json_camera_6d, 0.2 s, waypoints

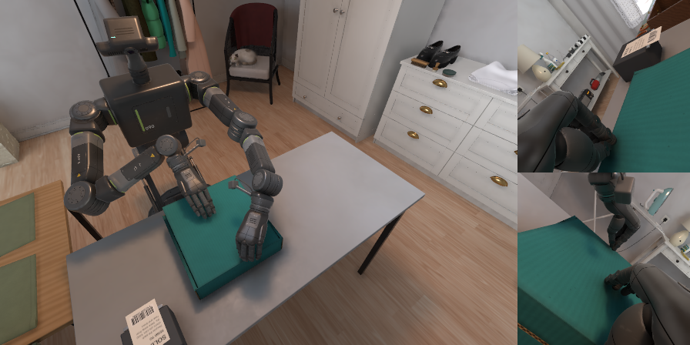R -189 105 856, 15 81 57, 60 39 -70, 96, tips 15 -10 123, 21 107 124, 4 108 125, -13 106 122, -28 104 102. L -43 241 737, -10 88 47, 34 -41 84, 0, tips 13 -47 122, 22 -51 126, 4 -52 126, -13 -51 122, -28 -52 110. Base. Camera 782, -1 -71 -71
{"right": {"position": [-0.189, 0.105, 0.856], "rotation": [0.786, -0.447, 0.428, 0.601, 0.389, -0.698], "gripper": 0.096, "thumb": [0.015, -0.010, 0.123], "index": [0.021, 0.107, 0.124], "middle": [0.004, 0.108, 0.125], "ring": [-0.013, 0.106, 0.122], "little": [-0.028, 0.104, 0.102]}, "left": {"position": [-0.043, 0.241, 0.737], "rotation": [-0.934, -0.241, 0.262, 0.343, -0.411, 0.845], "gripper": 0.000, "thumb": [0.013, -0.047, 0.122], "index": [0.022, -0.051, 0.126], "middle": [0.004, -0.052, 0.126], "ring": [-0.013, -0.051, 0.122], "little": [-0.028, -0.052, 0.110]}, "base": [0.000, 0.000, 0.000]}

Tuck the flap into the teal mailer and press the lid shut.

{"right": {"position": [-0.189, 0.107, 0.859], "rotation": [0.786, -0.447, 0.428, 0.608, 0.430, -0.667], "gripper": 0.096, "thumb": [0.015, -0.015, 0.122], "index": [0.021, 0.109, 0.123], "middle": [0.004, 0.107, 0.125], "ring": [-0.013, 0.106, 0.122], "little": [-0.028, 0.105, 0.102]}, "left": {"position": [-0.043, 0.245, 0.742], "rotation": [-0.934, -0.242, 0.262, 0.344, -0.416, 0.842], "gripper": 0.000, "thumb": [0.015, -0.052, 0.120], "index": [0.021, -0.046, 0.124], "middle": [0.004, -0.048, 0.124], "ring": [-0.013, -0.051, 0.122], "little": [-0.028, -0.052, 0.110]}, "base": [0.000, 0.000, 0.000]}
